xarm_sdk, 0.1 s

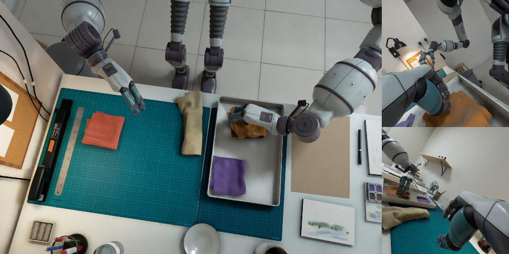R 542 -151 143, 36 35 -87, 62 61 50, 50, tips 21 23 153, 30 93 155, 6 93 155. L 514 216 36, -7 -45 -89, 14 88 -45, 10, tips 21 -43 153, 30 -73 155, 6 -73 155. Base. Camera 871 78 1038, -29 -3 -96, -14 99 1
right.set_servo_cartesian([541.6, -151.4, 143.0, 150.0, -0.1, 134.5])
right.set_gripper_position(358)
right.move_thumb(20.9, 22.7, 153.3)
right.move_index(30.1, 93.2, 154.9)
right.move_middle(5.6, 93.3, 154.8)
left.set_servo_cartesian([513.7, 215.9, 36.2, -153.2, 0.0, 171.2])
left.set_gripper_position(72)
left.move_thumb(21.3, -42.7, 153.1)
left.move_index(29.9, -73.2, 154.5)
left.move_middle(5.6, -73.2, 154.6)
base.move(0.0, 0.0, 0.0)

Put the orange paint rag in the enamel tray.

right.set_servo_cartesian([542.2, -151.4, 142.6, 150.0, -0.1, 134.5])
right.set_gripper_position(360)
right.move_thumb(21.1, 22.2, 153.3)
right.move_index(30.2, 93.2, 154.8)
right.move_middle(5.7, 93.3, 154.9)
left.set_servo_cartesian([512.4, 206.5, 34.2, -152.9, 0.0, 170.9])
left.set_gripper_position(87)
left.move_thumb(21.5, -41.0, 153.5)
left.move_middle(5.4, -73.0, 154.2)
base.move(0.1, 0.0, 0.0)
